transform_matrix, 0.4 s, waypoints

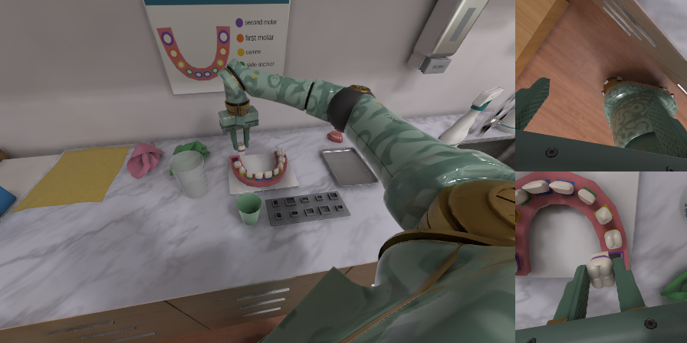R 596 -320 121, -1 0 -100, 28 96 0, 27. L 406 336 56, 0 0 -100, 0 -100 0, 110. Base. Head -38 45. Camera 159 -50 507, 56 -43 -71, -61 -79 0
right matrix: -0.961 0.277 -0.007 0.596 0.277 0.961 0.001 -0.320 0.007 0.000 -1.000 0.121; gripper: 0.027
left matrix: 1.000 0.001 -0.001 0.406 0.001 -1.000 0.000 0.336 -0.001 0.000 -1.000 0.056; gripper: 0.110
base: 0.000 0.000 0.000
head: -0.662 0.787

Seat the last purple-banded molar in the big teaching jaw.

right matrix: -0.912 0.410 0.001 0.629 0.410 0.912 -0.003 -0.311 -0.003 -0.002 -1.000 0.087; gripper: 0.020
left matrix: 1.000 0.001 0.000 0.406 0.001 -1.000 -0.001 0.336 0.000 0.001 -1.000 0.056
head: -0.660 0.788
